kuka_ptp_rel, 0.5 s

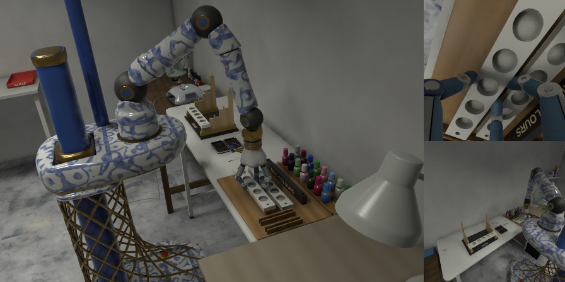R joints 24 49 -12 115 29 19 -60, 395 -231 40, 0 0 -100, 100 -1 0, 42, tips 0 -36 146, 20 16 144, -21 17 144. Torso joints 580. Base. Camera -36 -1220 778, 25 85 -46, 94 -32 -9

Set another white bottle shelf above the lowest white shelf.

PTP_REL {A1 -16.55, A2 -6.47, A3 -1.88, A4 7.94, A5 1.23, A6 -0.60, A7 12.73}
GRIP(27.4)
SET_index({index_x 1.3, index_y -2.5, index_z 0.5})
SET_middle({middle_x -2.2, middle_y -1.5, middle_z 0.5})
